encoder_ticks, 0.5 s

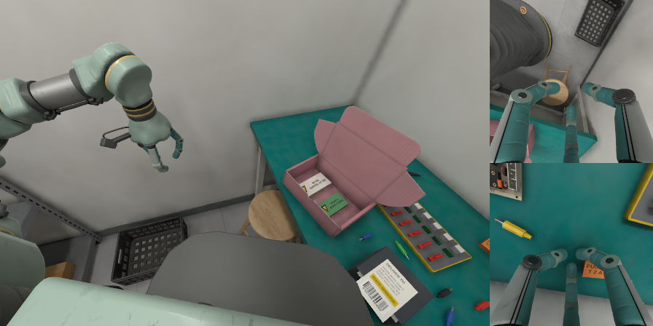R joints 111 90 -134 75 119 -80 -1, 309 -686 818, 0 0 -100, 99 13 0, 17, tips 0 -16 148, 15 8 147, -15 9 147. L joints 92 59 -80 121 -126 122 99, 409 282 989, 0 0 -100, 20 98 0, 41, tips 0 29 146, 25 -14 146, -24 -14 146. Torso joints 345. Base. Head 9 49. Camera 101 10 1376, 64 10 -76, 15 -99 0
3308,3073,528,2898,3403,1133,2038,17,0,-16,148,15,8,147,-15,9,147,3090,2719,1133,3429,614,3441,3179,41,0,29,146,25,-14,146,-24,-14,146,345,0,0,2048,2147,2610

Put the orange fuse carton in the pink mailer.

3333,3082,569,2909,3407,1055,2050,73,0,-45,147,39,22,147,-39,22,147,3090,2718,1133,3429,614,3441,3179,42,0,29,147,25,-15,146,-25,-14,146,345,0,0,2048,2147,2610
